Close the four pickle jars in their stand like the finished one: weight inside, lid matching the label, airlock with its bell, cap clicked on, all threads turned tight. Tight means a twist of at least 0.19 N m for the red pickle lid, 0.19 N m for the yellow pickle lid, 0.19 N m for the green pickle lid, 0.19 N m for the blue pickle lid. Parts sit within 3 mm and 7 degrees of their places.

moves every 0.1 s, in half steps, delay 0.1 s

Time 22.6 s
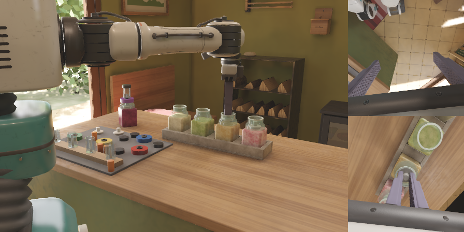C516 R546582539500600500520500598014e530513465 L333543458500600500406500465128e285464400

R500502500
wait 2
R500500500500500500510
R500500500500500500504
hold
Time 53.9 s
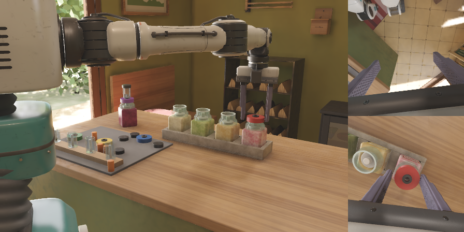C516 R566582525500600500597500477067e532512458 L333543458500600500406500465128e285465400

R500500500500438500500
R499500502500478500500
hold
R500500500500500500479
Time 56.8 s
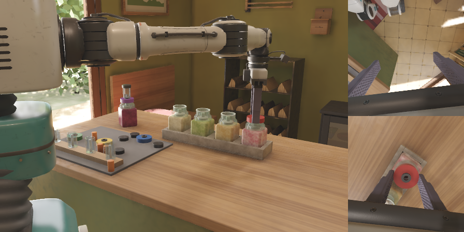C516 R566582525500600500487500401063e532512458 L333543458500600500406500465128e285465400

hold
R501498498
R498480499500500500500
R489460502500494500500
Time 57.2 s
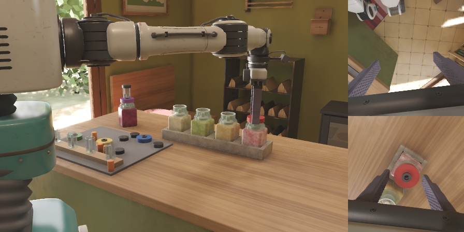C516 R566582525500600500485500401078e532512458 L333543458500600500406500465128e285465400

R457458506500482500500
R427466508498472499500
R409480510498466499500e505506485 Le500498500
R405492510500466500500
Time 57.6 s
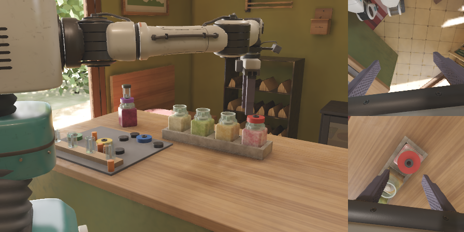C516 R557574527500600500497500400078e533511455 L333543458500600500406500465128e285465400

R402500511499466502500
R403506510499464502500
R403510510499464502500
R403514510499466502500
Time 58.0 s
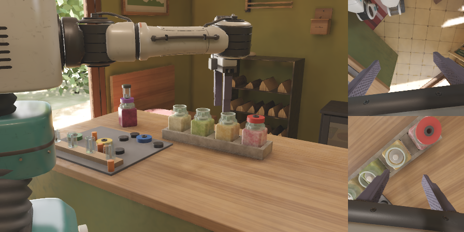C516 R536573529501600500524500403078e534512454 L333543458500600500406500465128e285464400

R404516512499466502500
R404516512499464502500
R405518510499464502500
R403520510499466502500
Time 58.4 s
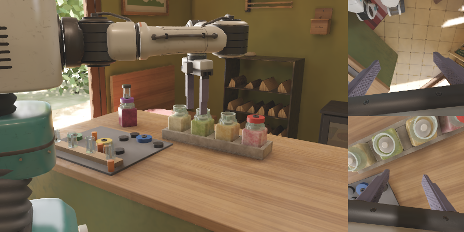C516 R515577531501600500549500413078e532512458 L333543458500600500406500465128e285464400

R405522510499466502500
R405522510500466500500
R405522510500466500500
R407524511501464503500
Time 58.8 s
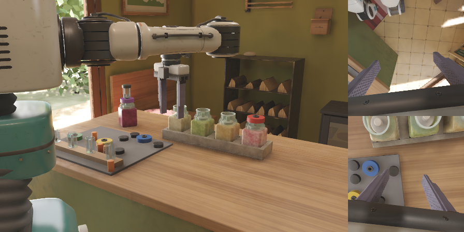C516 R494581534501600500570499429078e529513468 L333543458500600500406500465128e285464400

R407526511501464503500e470502553
R407526511500466500500e465502555
R407526511500466500500e458506557
R407528509499466502500e454508556
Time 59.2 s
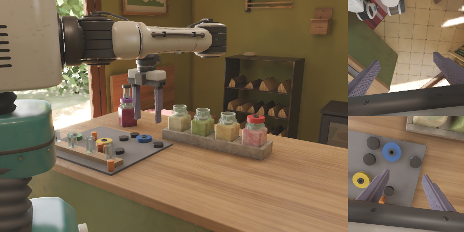C516 R473587536501600500587500450078e522514479 L333543458500600500406500465128e285464400

R407528509499466502500
R409528512502464501500
R409532510502464501500
R412532508499468502500
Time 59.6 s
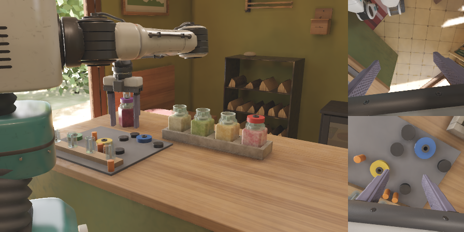C516 R452593538501600500597499475078e510516492 L333543458500600500406500465128e285464400

R427528508500472500500
R447524506502478501500
R471512504
hold
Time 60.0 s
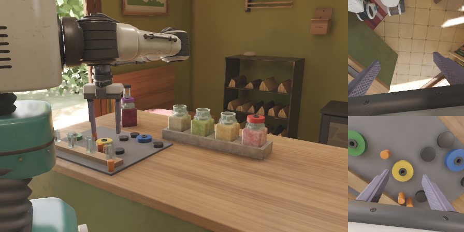C516 R436599540501600500600499497078e499520500 L332543458500600500406500465128e285464400

R500500500500500500500
R500500500
hold
R500502500
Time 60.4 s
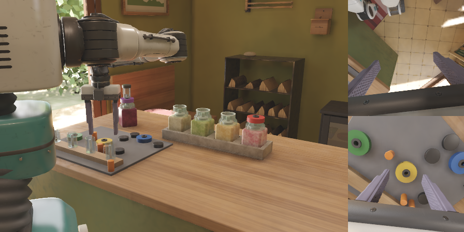C516 R435600540500600500600500498078e498520501 L333543458500600500406500465128e285464400

R500516500
R502532501
R502538501
R500534500
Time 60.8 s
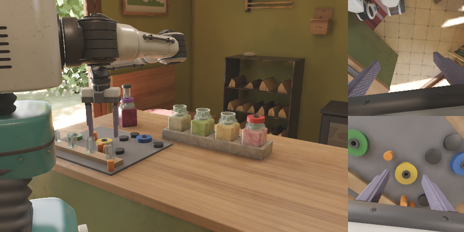C516 R435603540501600500600499498078e497521501 L333543458500600500406500465128e285464400

R500526500
R499514502
R500506500
hold
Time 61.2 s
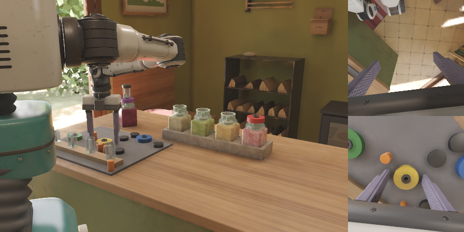C516 R435609541500600500600500498078e496524501 L333543458500600500406500465128e285464400

hold
R500500500500500500472
hold
hold
hold
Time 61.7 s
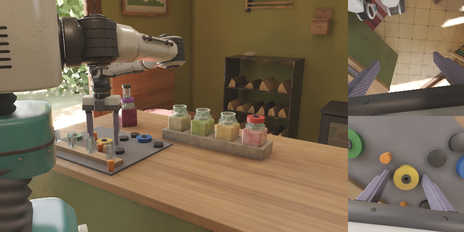C516 R435609541500600500600500498077e496524501 L333543458500600500406500465128e285464400

hold
hold
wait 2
R513484500500494500500
R528466499500486500500
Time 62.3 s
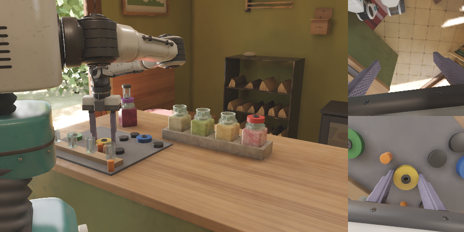C516 R435609540500600500600500499057e496524501 L333543458500600500406500465128e285464400

R547458500499476502500e542472477
R564458500499468502500
R573460499500466500500
R573462499501464498500
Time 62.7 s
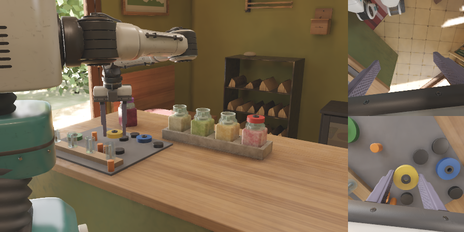C516 R447600540499600500598501518057e505519496 L333543458500600500406500465128e285464400

R575464499499464497500
R577466500498466499500
R577468500500466500500
R577468500500464500500
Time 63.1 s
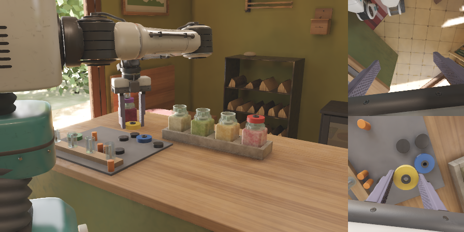C516 R464592540499600500590500544057e515516488 L333543458500600500406500465128e285464400

R575468499500464500500
R575470499499464497500
R577472500499464497500
R578472501500464500500
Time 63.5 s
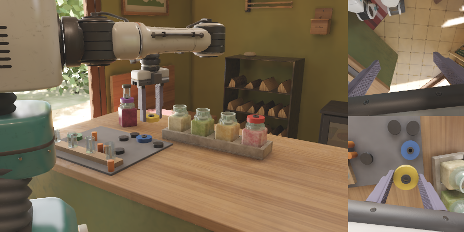C516 R480585540500600500574500567057e522514479 L333543458500600500406500465128e285464400

R579472499500466500500
R579474499501466498500
R578474501501464498500
R579474499498464499500
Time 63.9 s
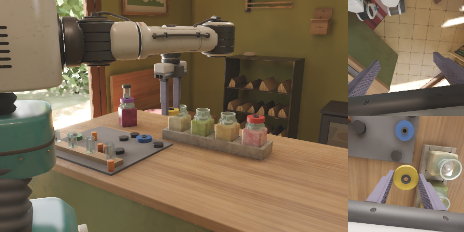C516 R498579540500600500554500584057e527513471 L333543458500600500406500465128e285464400

R579476499500464500500
R579478499501464498500
R579480499501464498500
R578480501500464500500
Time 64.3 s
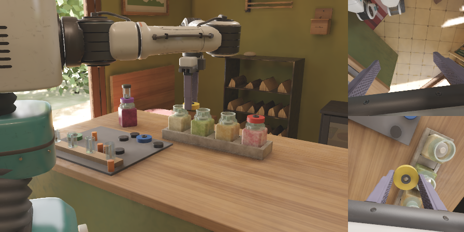C516 R515574539500600500529500596057e529512466 L333543458500600500406500465128e285464400

R581482500500464500500
R581484500501464498500
R581488500501464498500
R579490499499466497500
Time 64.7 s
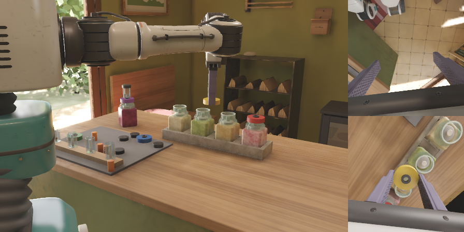C516 R533570539499600500503500600057e530512464 L333543458500600500406500465128e285464400

R570494500499470497500
R558496500501474498500
R532498499501484498500
R511500500
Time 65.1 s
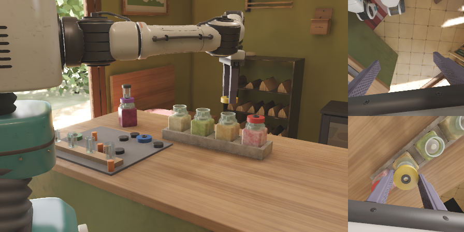C516 R547569539499600500482500598057e529512467 L333543458500600500406500465128e285464400

hold
R499500502
hold
hold
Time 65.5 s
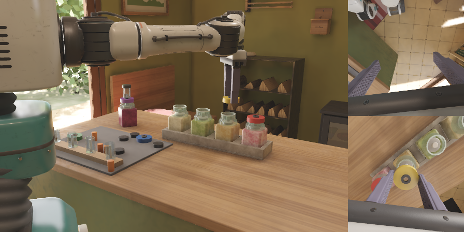C516 R548569539500600500481500598057e529512467 L333543458500600500406500465128e285464400

R488516498503500491500
R478534496505500481500
R482538496504500478500
R492536499505500481500
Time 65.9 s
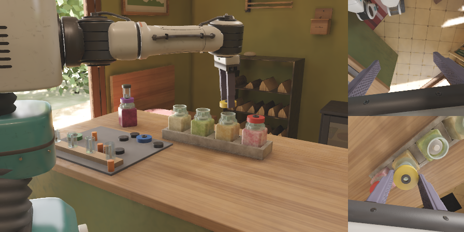C516 R545574539510599502481500598057e531512463 L333543458500600500406500465128e285464400

R498528499
R500518500501500498500
R502510501
R504504501
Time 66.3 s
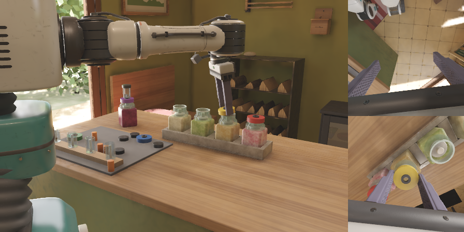C516 R544579538517599503481500598057e531512461 L333543458500600500406500465128e285464400

R506500500499500502500
R506502500498500506500
R504506501496500516500
R500508500496500524500
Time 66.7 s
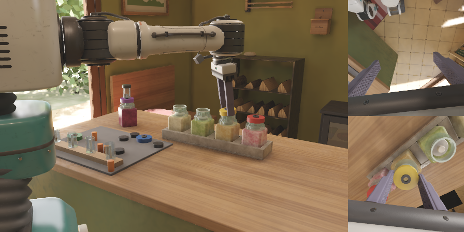C516 R546580539513599502481500598057e531512462 L333543458500600500406500465128e285464400

R500510500497500520500
R500508500498500512500
R499504502
R497502501
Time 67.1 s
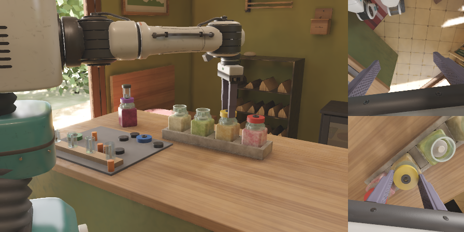C516 R546581539500600500481500598057e530512465 L333543458500600500406500465128e285464400

hold
hold
R497502501500546500500
R497502501500592500500
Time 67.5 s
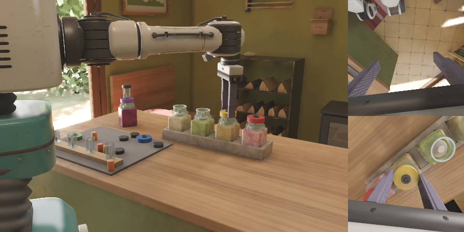C516 R546581539501600500495500600057e530512465 L333543458500600500406500465128e285464400

R498504499502608501500
R498504499502608501500
R497504501501608503500
R497504501499610502500
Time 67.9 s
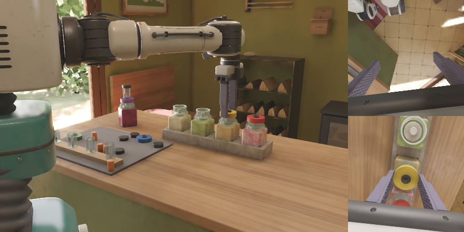C516 R546582539501600500561499579057e530512465 L333543458500600500406500465128e285464400

R497502501500610500500
R497502501502610501500
R498504499502610501500
R497504501502610501500
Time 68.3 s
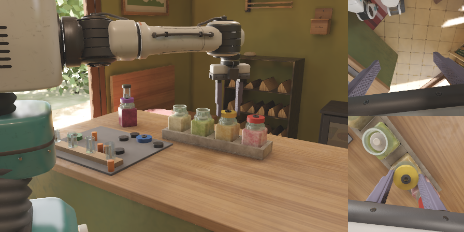C516 R546582539501600500600499498057e530512465 L333543458500600500406500465128e285464400

R497504501500610500500
R497504501500610500500
R497504501502608501500
R496504501502608501500
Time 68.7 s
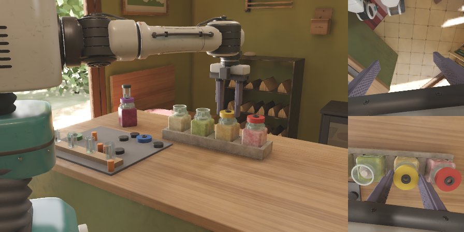C516 R546582539501600500573499432057e530512465 L333543458500600500406500465128e285464400

R496504501501610503500
R497504501501610503500
R497504501501610503500
R496504501500610500500
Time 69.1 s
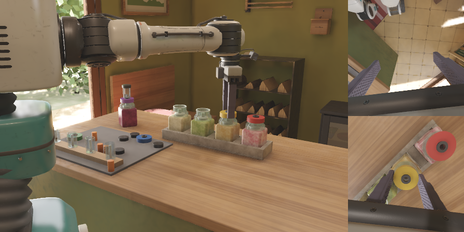C516 R546582538500600500500500400057e530512465 L333543458500600500406500465128e285464400

R495502502500610500500
R496504501502608501500
R497504501502608501500
R497504501501602503510
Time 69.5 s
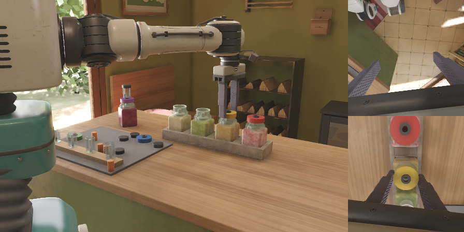C516 R546582538501600500427500432057e530512465 L333543458500600500406500465128e285464400

R497504501501564503500
R497502501500524500500
R497502501500504500500
hold
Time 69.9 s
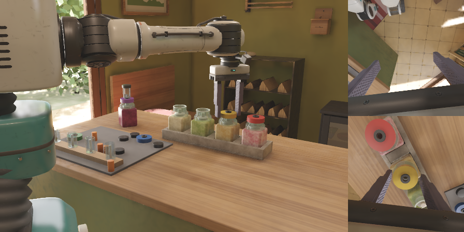C516 R545582539500600500406500466067e530512465 L333543458500600500406500465128e285464400

hold
R500500500500492500500
R500500500500454500500
R500500500500414500500
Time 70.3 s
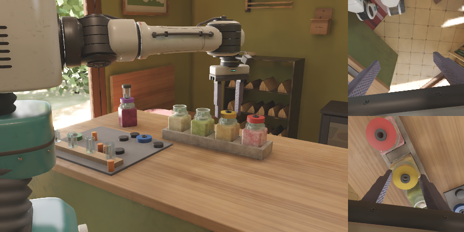C516 R545582539500600500409500459067e530512465 L333543458500600500406500465128e285464400

R500500500500396500500
R500500500500392500500
R500500500500392500500
R500498500500392500500
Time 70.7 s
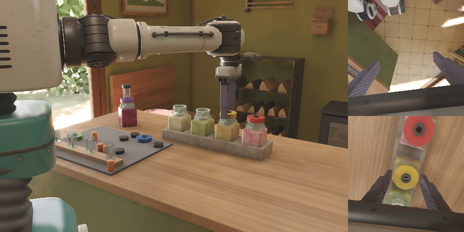C516 R545582539500600500474500403067e530512465 L333543458500600500406500465128e285464400

R500498500500392500500
R500500500500392500500
R500500500500392500500
R500500500500392500500
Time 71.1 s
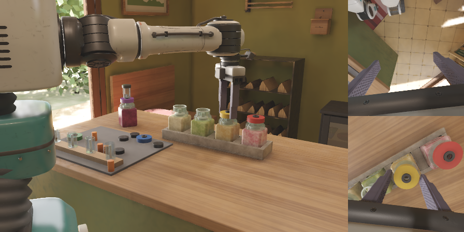C516 R545582539500600500544500410067e530512465 L333543458500600500406500465128e285464400

R500500500500390500500
R500500500500390500500
R500500500500392500500
R502500501500392500500
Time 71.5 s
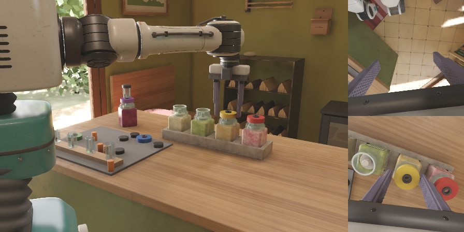C516 R545582539500600500596500472067e530512465 L333543458500600500406500465128e285464400

R502500501500392500500
R500500500500400500500
R498500499500438500500
R500500500500478500500
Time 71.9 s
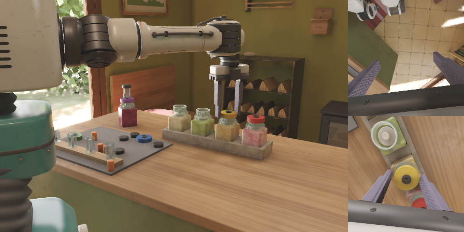C516 R545582539500600500589500546067e530512465 L333543458500600500406500465128e285464400

hold
R500500500500500500479
hold
hold
hold
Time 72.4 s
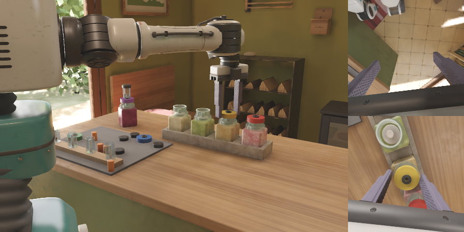C516 R545582539500600500587500549067e530512465 L333543458500600500406500465128e285464400

hold
hold
R500500500499508502500
R500500500499544502500
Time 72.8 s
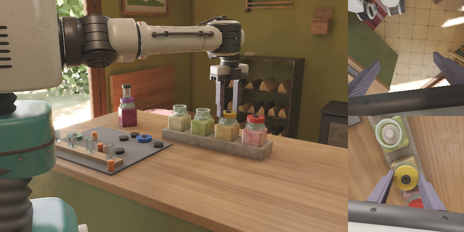C516 R546582539500600500588500547056e530512465 L333543458500600500406500465128e285464400

R498500499500584500500
R498500499502600501500
R498500499502604501500
R497500501500604500500
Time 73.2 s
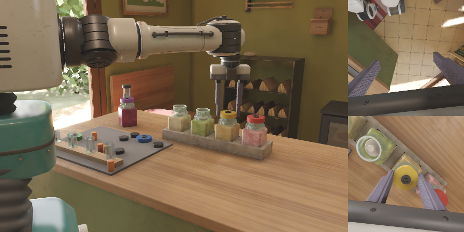C516 R546582539500600500599500489056e530512465 L333543458500600500406500465128e285464400

R497500501500604500500
R497500501500604500500
R498500499502604501500
R498500499502604501500
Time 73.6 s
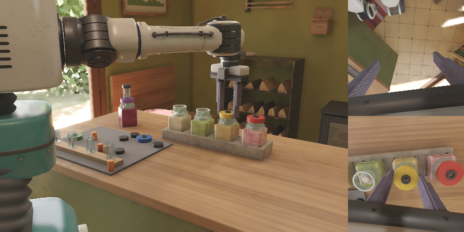C516 R546582539501600500562499422056e530512465 L333543458500600500406500465128e285464400

R497502501501598503500
R497500501499562502500
R497500501500528500500
hold
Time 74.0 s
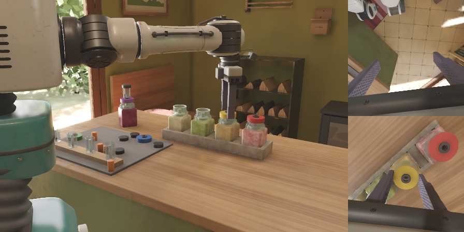C516 R545582538500600499514499401057e530512465 L333543458500600500406500465128e285464400

hold
R501500503502506501521
hold
hold
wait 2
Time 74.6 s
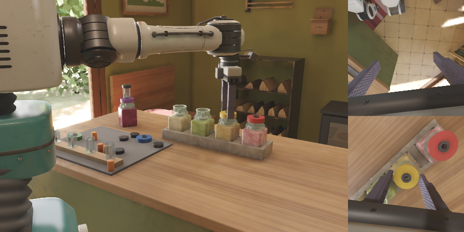C516 R545582539500600500512500401073e530512465 L333543458500600500406500465128e285464400

hold
R501498498
R498478499500498500500
R489456500500494500500
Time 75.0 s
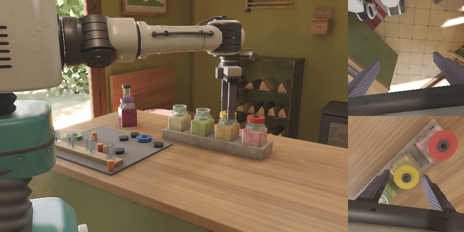C516 R545582538500600500511500401078e530512465 L333543458500600500406500465128e285464400

R457454506500484500500
R422466510500472500500
R402484511498466499500
R396496511497464501500
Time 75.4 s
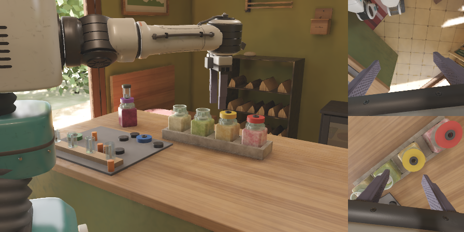C516 R534573540501600501526500403078e530511465 L333543458500600500406500465128e285464400

R393504512499464502500
R393508512499464502500
R394512511499464502500
R395514513500464500500
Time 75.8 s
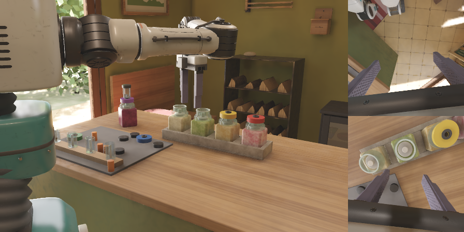C516 R510574543500600500552500414078e528514469 L333543458500600500406500465128e285464400

R396516511500466500500
R396516511499466502500
R396516511499464502500
R396518511499464502500e462518546
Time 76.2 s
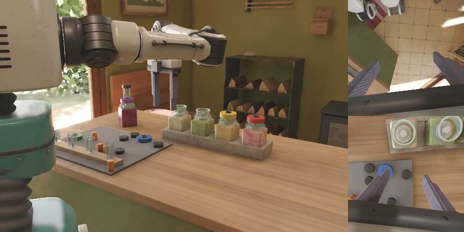C516 R487577545500600500573500431078e522519478 L333543458500600500406500465128e285464400

R396520511500464500500e454520549
R395520513502466501500
R396522511501466503500
R398522512499464502500
